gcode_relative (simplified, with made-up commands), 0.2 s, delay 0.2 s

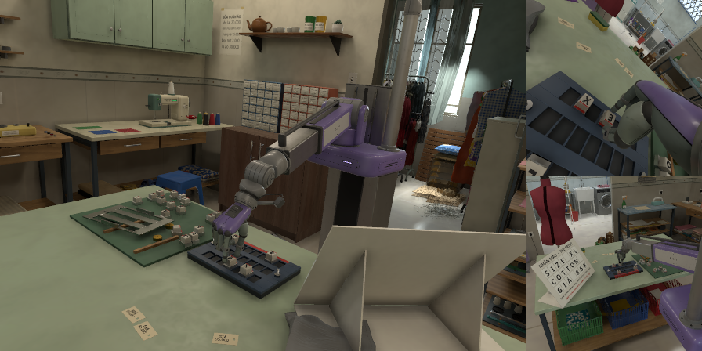R 791 201 51, 0 0 -100, 99 12 0, 13, tips 15 25 122, 15 70 123, 6 35 86, -9 31 78, -18 32 69. Base. Camera 1357 857 518, -68 -68 -27, -72 69 8

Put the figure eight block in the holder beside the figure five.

G91 G1 X-6.5 Y-14.9 Z19.5 A-0.1 B0.0 C4.3 S13.7
